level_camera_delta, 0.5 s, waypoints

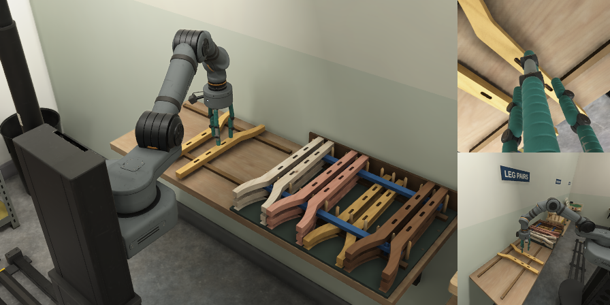R -82 1077 1645, 0 100 -1, 72 0 -69, 57. Base. Camera 1159, -3 57 82, 100 5 0

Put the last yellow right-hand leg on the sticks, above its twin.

R501550501500501500500 B500500500
